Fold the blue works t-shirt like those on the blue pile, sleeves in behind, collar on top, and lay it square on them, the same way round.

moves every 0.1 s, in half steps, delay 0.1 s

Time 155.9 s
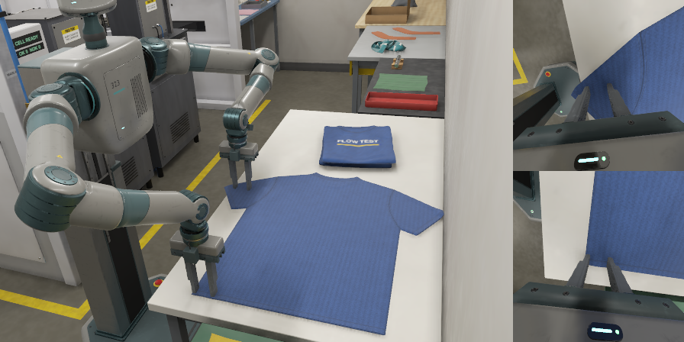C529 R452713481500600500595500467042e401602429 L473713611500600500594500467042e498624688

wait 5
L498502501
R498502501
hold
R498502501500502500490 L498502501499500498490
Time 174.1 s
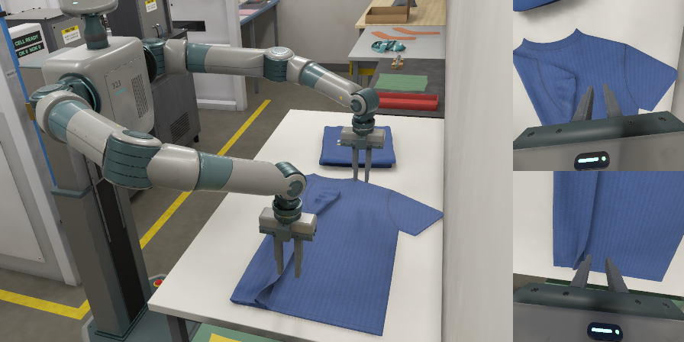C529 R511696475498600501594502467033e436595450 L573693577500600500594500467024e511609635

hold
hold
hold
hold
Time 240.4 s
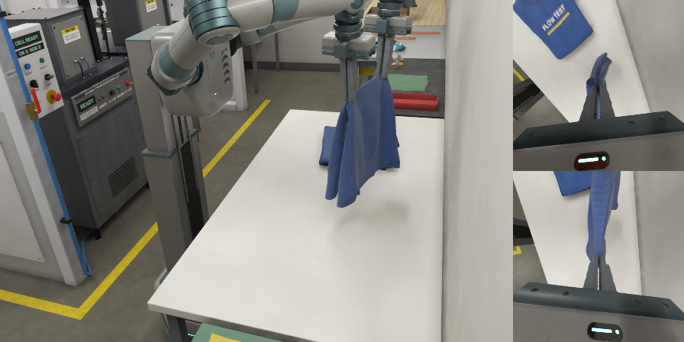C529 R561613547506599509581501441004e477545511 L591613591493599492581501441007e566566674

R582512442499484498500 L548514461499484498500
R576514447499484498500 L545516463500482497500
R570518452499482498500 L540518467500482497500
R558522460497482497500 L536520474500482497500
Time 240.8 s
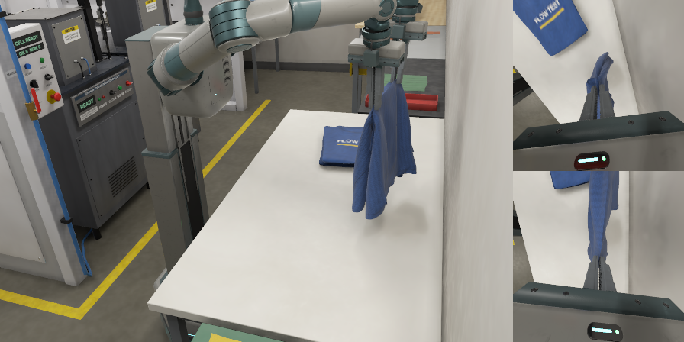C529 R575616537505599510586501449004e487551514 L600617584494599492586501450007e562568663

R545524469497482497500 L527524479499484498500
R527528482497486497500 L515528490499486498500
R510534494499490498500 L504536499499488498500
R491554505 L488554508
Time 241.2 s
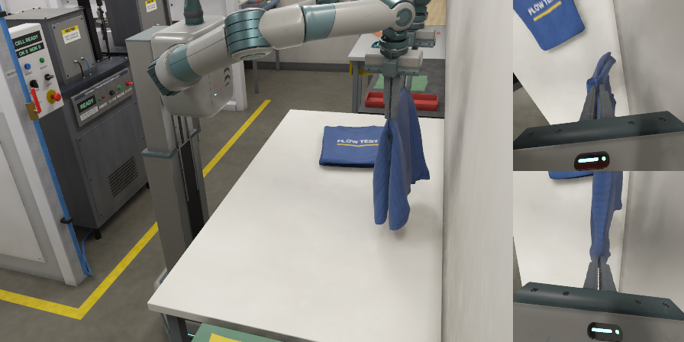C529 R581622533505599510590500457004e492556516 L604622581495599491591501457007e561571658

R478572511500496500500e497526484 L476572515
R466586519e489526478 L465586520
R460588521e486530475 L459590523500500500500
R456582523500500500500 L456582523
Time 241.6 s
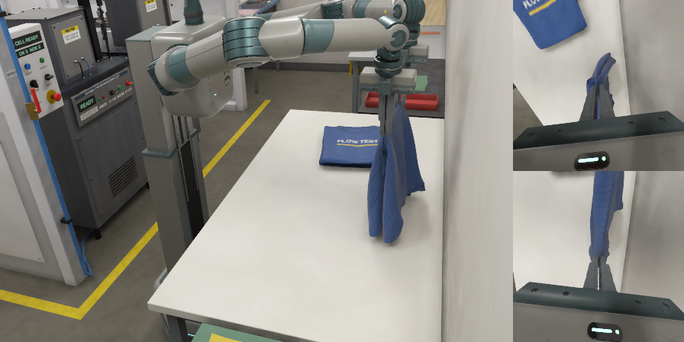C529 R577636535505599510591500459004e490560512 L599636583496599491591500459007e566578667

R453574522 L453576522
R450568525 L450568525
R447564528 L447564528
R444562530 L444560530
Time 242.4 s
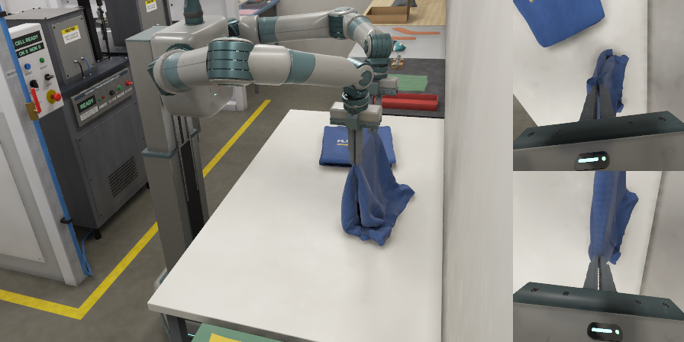C529 R557661544505599510591499458004e480568502 L579661592496599491591500459007e573590683

R437552531e487514488 L437552531
R437552531 L435552533
R437550531e484534482 L437550531
R438550530e484548479 L440550531
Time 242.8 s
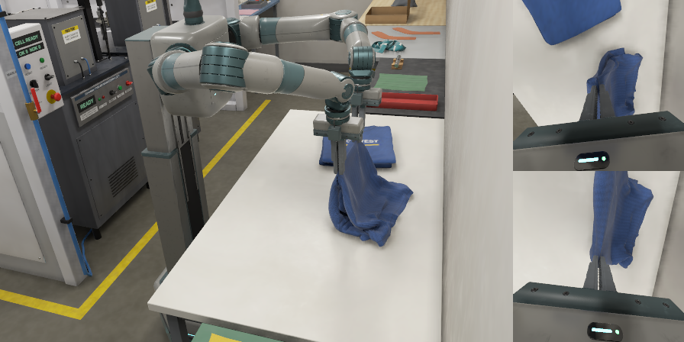C529 R547669548505599510591500458004e477570500 L570669597496599491591500459007e574594688

R440548529 L441550530
R444548527 L443548529
R447548528 L446548526
R447548528 L447548528
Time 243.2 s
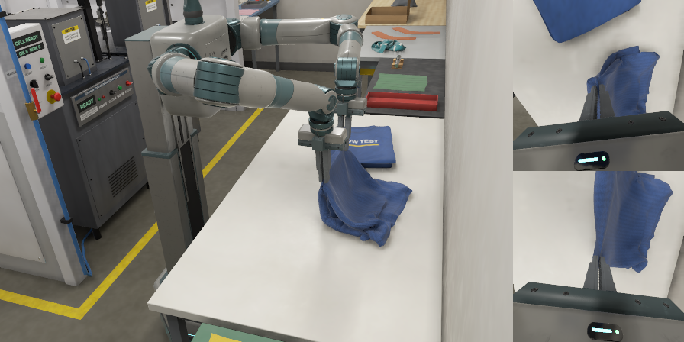C529 R538678552505599510591500458004e474577496 L560678601496599491591500459007e574599691

R446548526e495538491 L449548526
R447546525e488548486 L449546526
R450544525e489550488 L449546526
R450544525e492544491 L450544525
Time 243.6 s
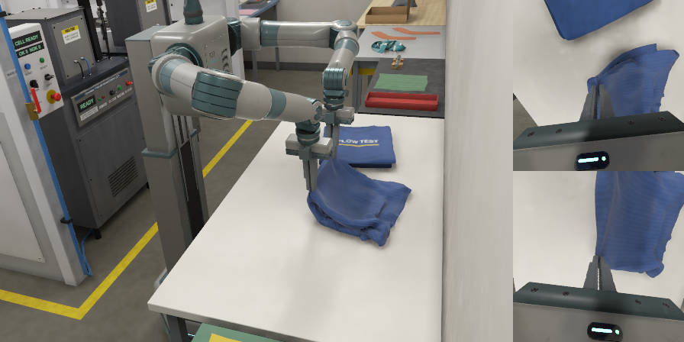C529 R529687556505599510591500458004e472584494 L551687605496599491591500459007e574604692

R453542525e499532496 L452542524
R453542525 L452542524
R453540525 L453540525
R452540524 L453540525
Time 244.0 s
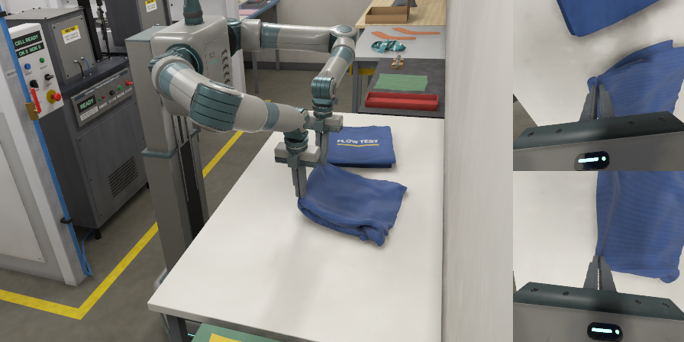C529 R520696561505599510591500458004e471590493 L541695609496599491591500459007e574609693

R453540522e492546494 L453540525
R453540522e489554494 L453538522
R453538522e490552495 L455538521e496526498
R455538521 L455538521
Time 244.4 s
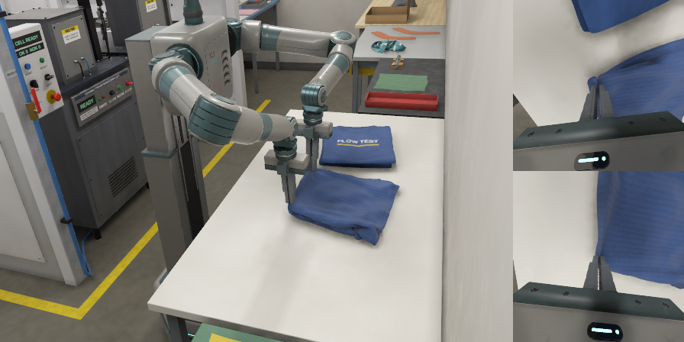C529 R512702564505599510591500458004e469598492 L535702612496599491591500459007e573615693

R456536523 L456536523
R456538523 L454538524
R459534523500498500500 L459534523
R471522515 L469524516
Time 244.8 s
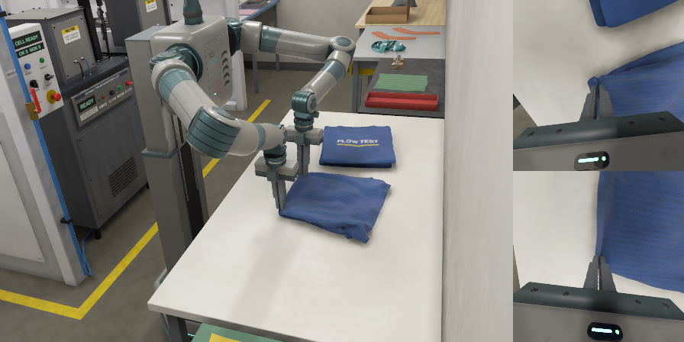C529 R505709567505599510591500459004e469605492 L527708616496599491591500459007e572620693

R482510510
hold
R497500503
hold
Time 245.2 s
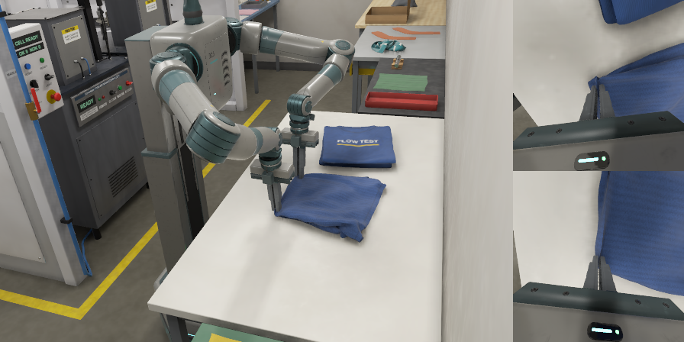C529 R503710568505599510591500459004e468606492 L525710617496599491591500459007e572622693

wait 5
R507482499 L506484500
R514464495 L513466497
R522448492 L522450492
R528442489e502454499 L529444488
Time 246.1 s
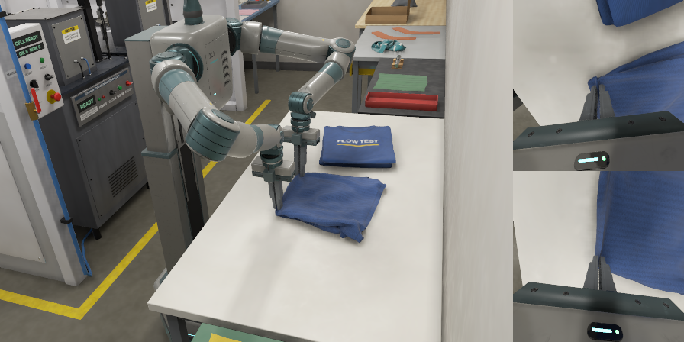C529 R505706567505599510591500459004e468603492 L527705616496599491591500459007e572619693

R533438487500502500500e503450500 L537438484500502500500e504472502
R541436483e503448500 L542436482e508446501
R548430479498504501500 L552430478500502500500
R556428475 L561426473500504500500
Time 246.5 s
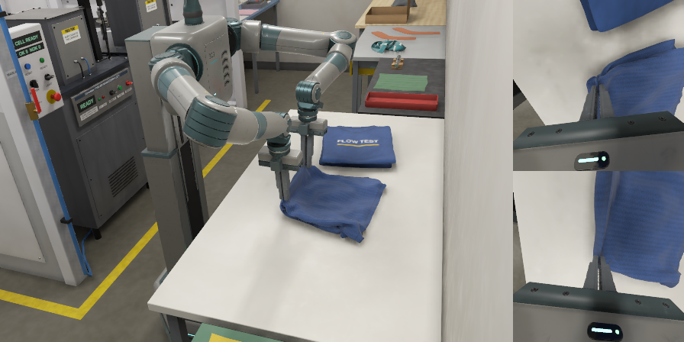C529 R512695564505599510591500458004e468594491 L535694612496599491591500458007e574610693

R560424474500504500500 L567424470
R563422474 L572424469500504500500
R564420473499506498500 L573422468500506500500
R563422474499508498500e512456511 L573424468500508500500
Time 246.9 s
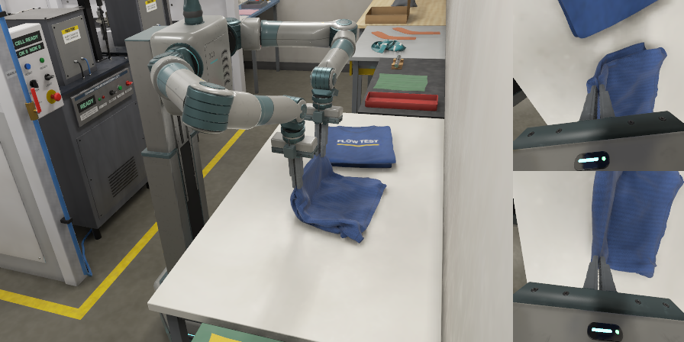C529 R523682559505599510590500456004e467586492 L547681607495599491590501455007e574600693

R560426474499510498500e513458512 L573426468499510498500
R557432477500510500500e512460511 L570430468499510498500
R551436479500508500500e516472512 L566436472499508498500
R548442482499508498500e516474512 L561442473500508500500
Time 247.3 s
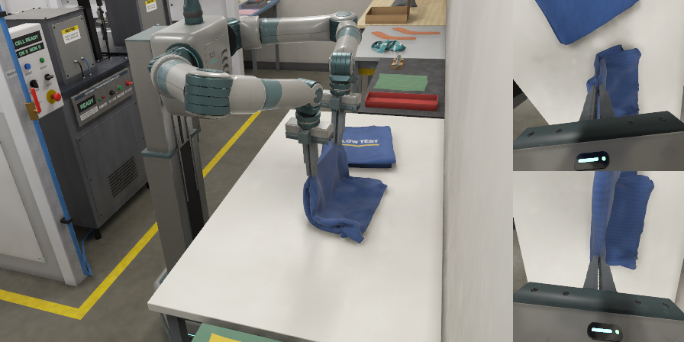C529 R534669555505599510587500450004e469579494 L560669601494599491587501450007e574594691

R544448483499508498500 L557450477500508500500
R539454487499508498500 L552456478500508500500
R535458488 L547460480499506498500
R530464489499504498500 L541464483499506498500
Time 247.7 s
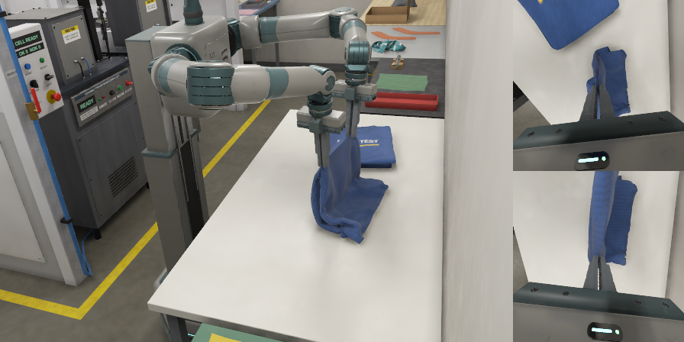C529 R542660551506599509584500446004e471575495 L571661596493599492584501446007e573590687

R519476494500504500500 L528476489
hold
R501496502
hold
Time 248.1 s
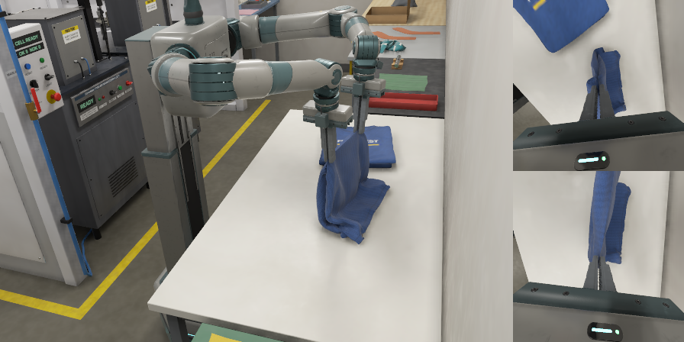C529 R544659550506599509583500445004e472574496 L573659595493599492583501445007e573589686

hold
hold
hold
hold
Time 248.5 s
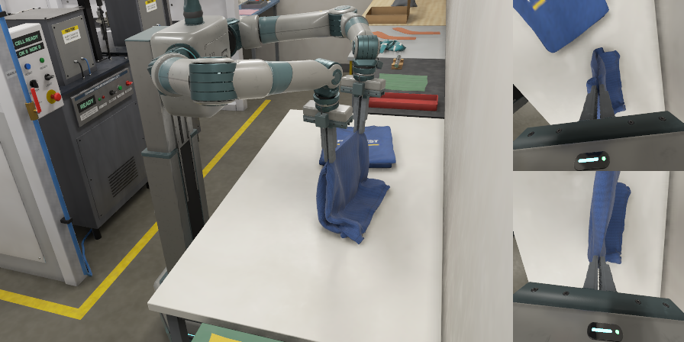C529 R544659550506599509583500445004e472574496 L573659595494599492584501445007e573589686

B501494500
B504482500
B507468500
B509456500
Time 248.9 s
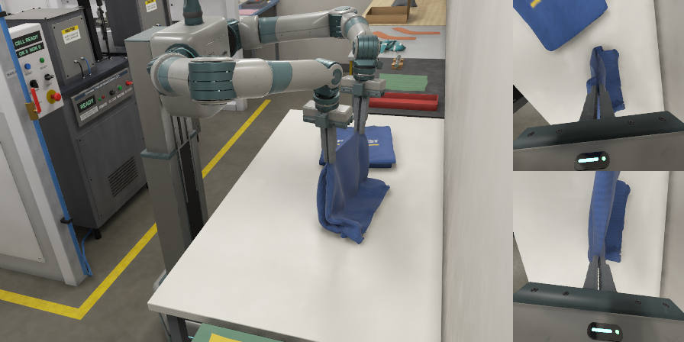C529 R543658545506599508584499445004e471574489 L573658590494599491584500445007e572589679

B511447500
B512442500
B512442499
B511448499
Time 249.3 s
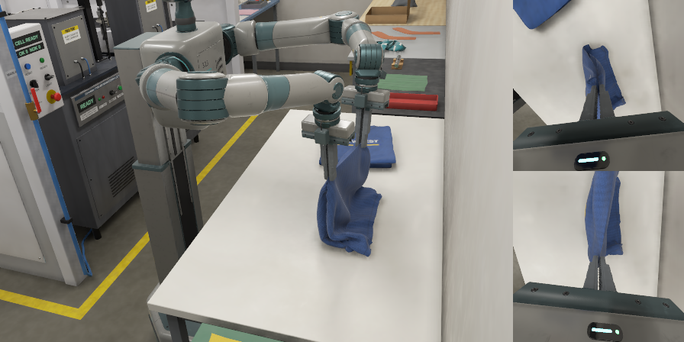C529 R540659519506599509583500445004e467575465 L569659563494599492583501445007e569589655

B509457500
B507469500
B504484500
hold
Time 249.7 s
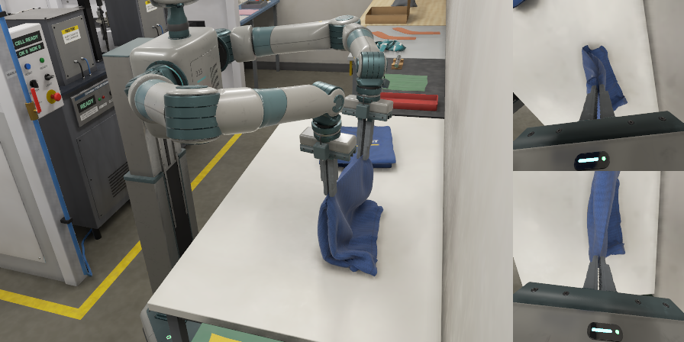C529 R538659505506599510583500445004e466574451 L568659549494600492583501445007e568589642

hold
hold
hold
hold
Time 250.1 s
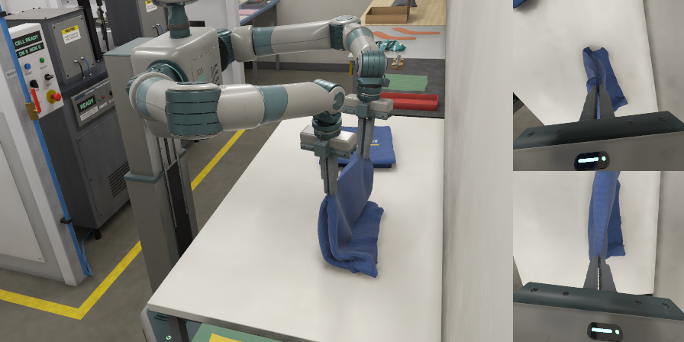C529 R538658506506599509583500445004e466574452 L568658551494599491583501445007e567589641

hold
hold
hold
hold
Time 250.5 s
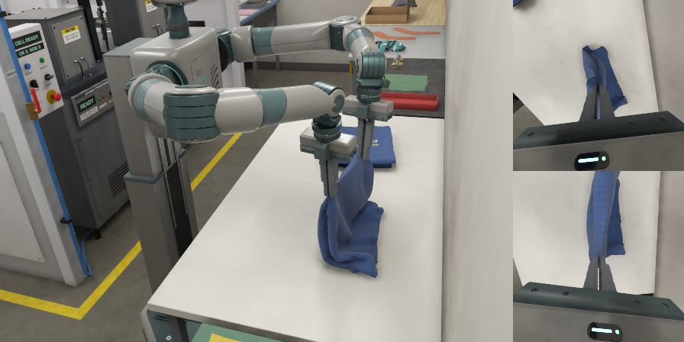C529 R538659506506599509583500445004e466575451 L568659550494599492583501445007e567589641

hold
hold
hold
hold
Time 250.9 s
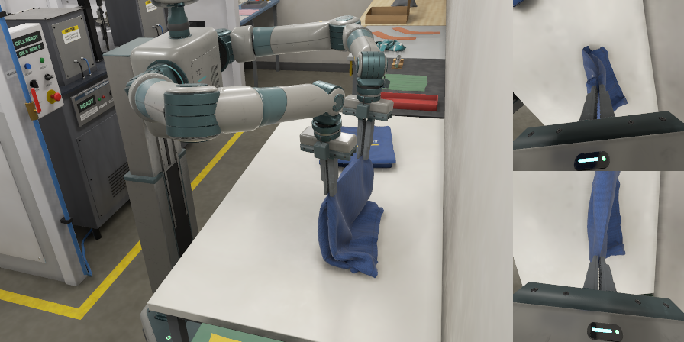C529 R538659506506599509583500445004e466575451 L568659550494599492583501445007e567589641

hold
hold
hold
hold
R494496508500508500500 L506498500500508500496
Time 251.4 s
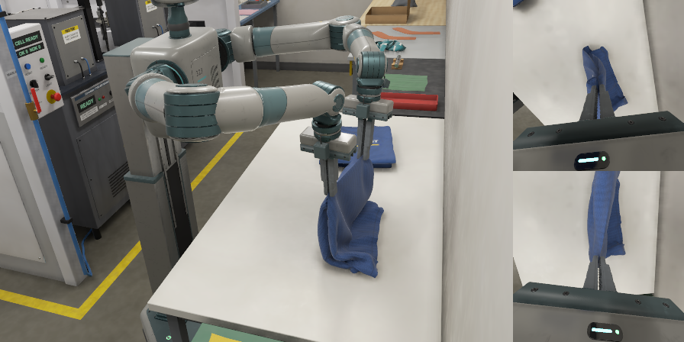C529 R538659506506599509583500445004e466575451 L568659550494599492583501445007e567589641

R489496515500516500500 L513496497500516500497
R486496520500520500500 L519496494500522500500
R486496523500522500508 L519496491500522500500
R487496525500522500500 L519496491499524498500
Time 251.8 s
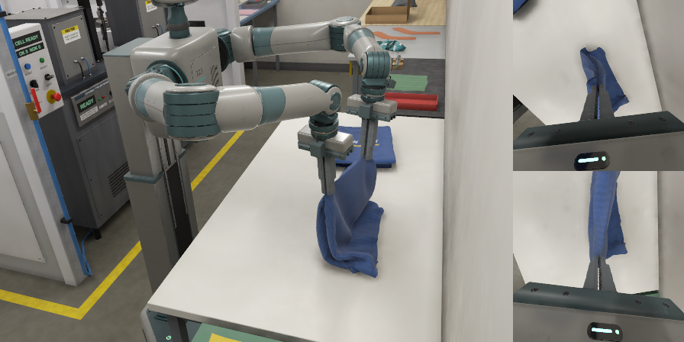C529 R536658508507599509577500436004e466574451 L571658549493599493577501436006e567589639

R487496525500524500500 L520496493499524498507
R486496526500524500500 L520496493499524498500
R487496527500524500490 L520498493500524500504
R490496528500524500500 L519498491500524500500
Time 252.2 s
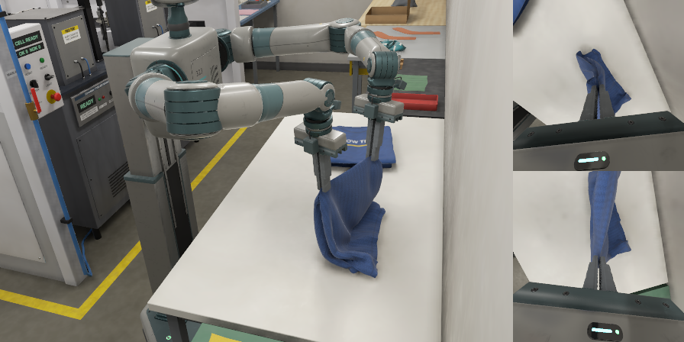C529 R534658512508599507567500426004e467573452 L575658547492599493567500426006e567590636

R490496528498526501500 L519498491500526500490
R491496529498528501500 L519496491499526498500
R491498532500528500500e520486514 L517496493499528498500
R492498533500528500500 L516496491499528498500
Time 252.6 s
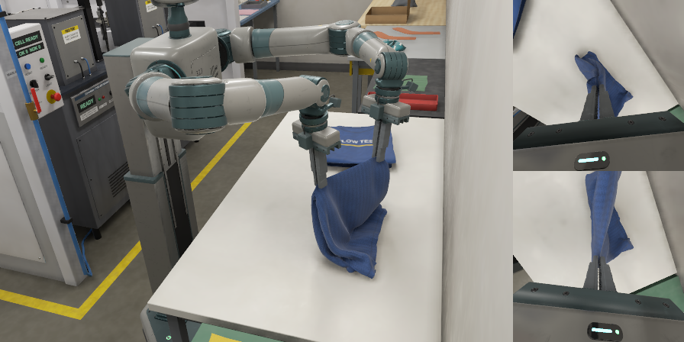C529 R533658517509599505554500416004e469571454 L578658545491599494555500416005e566591632

R493498535500528500500 L516498491500530500500
R495496536500530500500 L516498491500530500500
R498496537500530500500 L516498491499530498500
R500498540500530500500 L515498490499530498500
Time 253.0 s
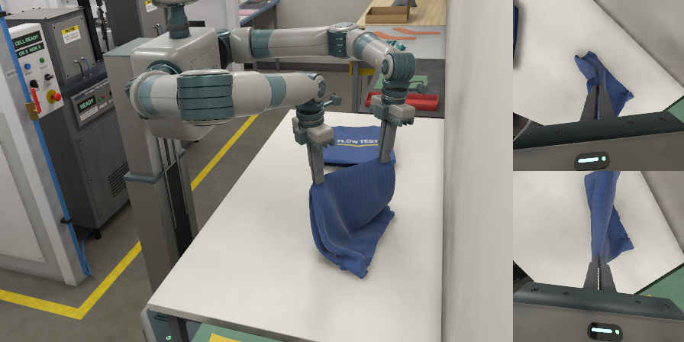C529 R532658523510599504536500407004e473568457 L582658543490599496537500407005e564591628

R501498541500532500500 L512496489499532498500
R503498546500532500500 L511498488500534500500
R505498546500534500500 L509498486500534500500
R508500549500534500500e547486536 L509498486499534498500
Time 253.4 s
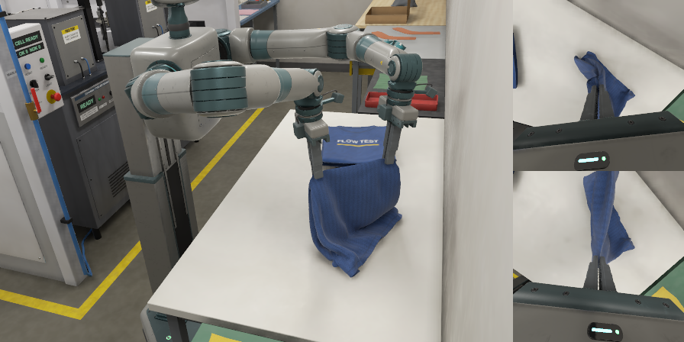C529 R533658530510599502520500402004e480567461 L584658541489599498520500402005e563592623

R508500552500536500500 L507498486499534498500
R511500555500536500500 L508500488500536497500
R512500556502536499500 L508500488502536499500
R513500558502536499500 L509500489500536500500
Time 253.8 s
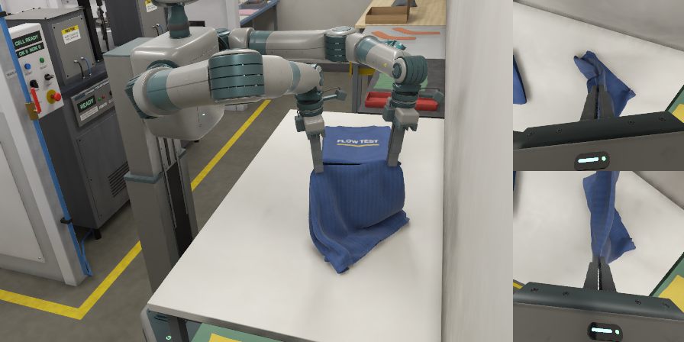C529 R535658539510599499498500400004e489564469 L586658538489599500499500400005e560592617

R513500558502536499500 L509500489500538500500
R513500560500536500500e553490557 L510502494499538498500
R513502563500536500500 L510502496499536498500
R513504566500530500500 L512504505500528497500
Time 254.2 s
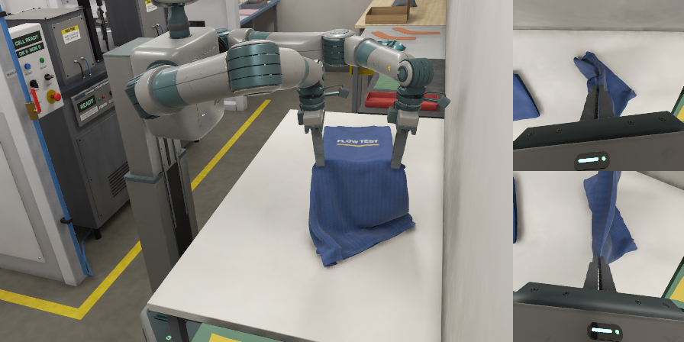C529 R537659548510599498477500403004e497562478 L588659536489599503476500403005e558593612

R514506568502520499500 L513506512502520499500
R515514569504510499500 L512514526
R517524571504502499500 L516522542504504499500
R516534573504500499500e550528554 L517532562504500499500
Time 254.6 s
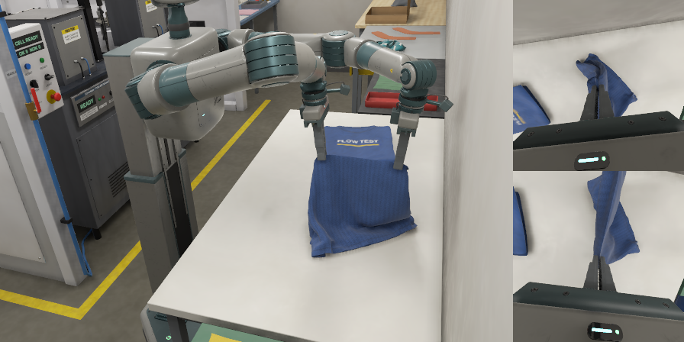C529 R540661560510599498468501405004e506564488 L590661539490599505468501405005e559594613

R519540576504498499500e550530557 L519540576504498499500
R517546578504498499500 L520546589503498500500
R518550575504498499500 L519548595503498500500
R516552573504498499500 L518550596504498499500
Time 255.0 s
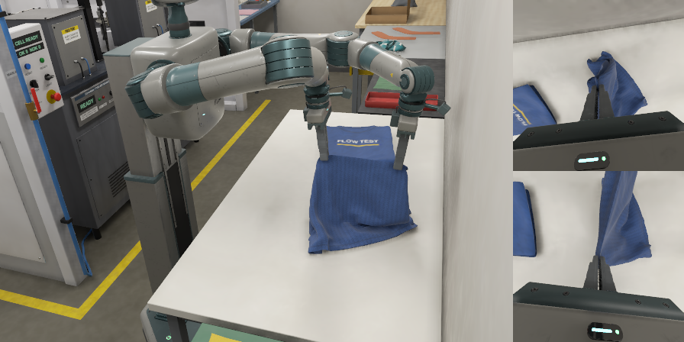C529 R544671575510599500469503405004e514569498 L595670555491599507469504405005e564598626

R515550569506498498500 L517552592504498499500
R513548566506498498500 L515548587504498499500
R513546563 L514546580506498500500
R510544560504496499500e528538550 L512542575
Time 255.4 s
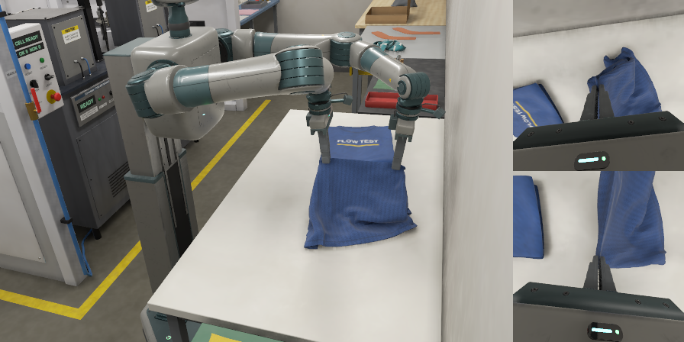C529 R546679585511599503470506405004e521577508 L597678569491599509471506405005e568602640

R510540557503496497500e524536546 L511540567503496500500
R508538552503494497500e520534541 L511538565502494499500
R507536550503494497500 L510538560503494497500
R507536547503494497500 L509536559504494499500
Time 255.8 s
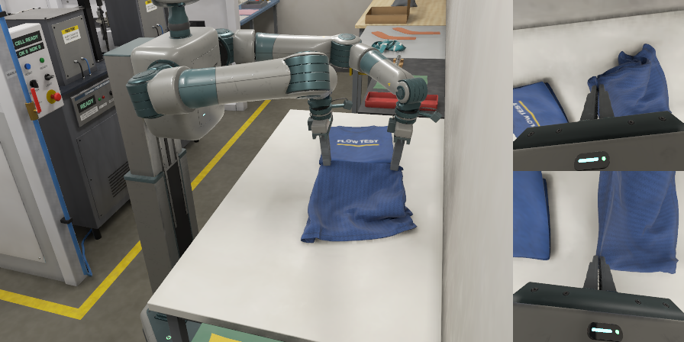C529 R548686595511599505473507404004e525583516 L600686580491599510473508404005e569606650

R507536544504494499500 L509534556
R504536541 L509534556503494500500
R506534540503494497500 L508534554502494499500
R505534539 L506534553503494497500
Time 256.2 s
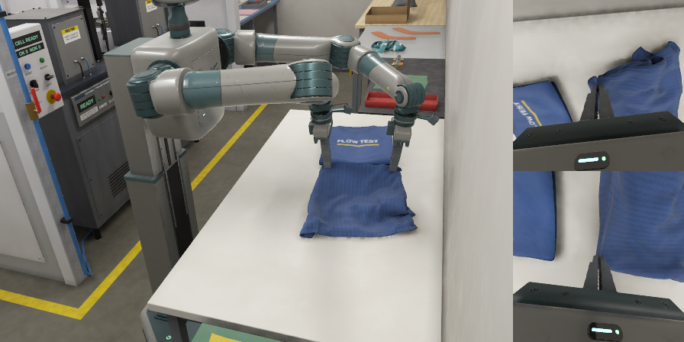C529 R550693602511599507477509403004e527589523 L601692590491599511477509403005e569609657

R503532540503494497500 L507532550
R503532537 L508532549502496499500
R503532537504494499500 L507532547503496500500
R505532536 L505532546503494500500
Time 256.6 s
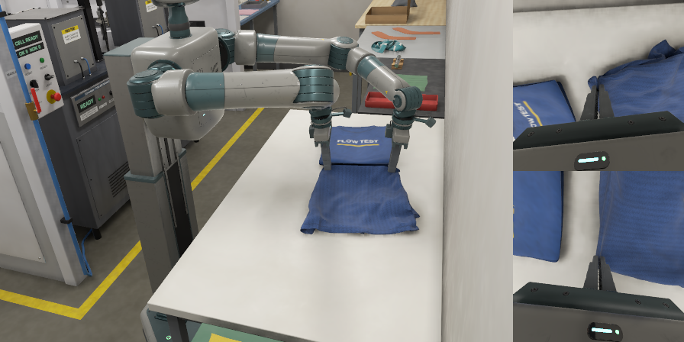C529 R551699609512599508480510403004e528595529 L603699599491599512480510403005e569612664

R503532537502494499500 L506530543503494497500
R505532536502496499500e506526540 L504530541
R503532534503496497500e505528536 L504532541502496499500
R503532534 L503534540e498516513
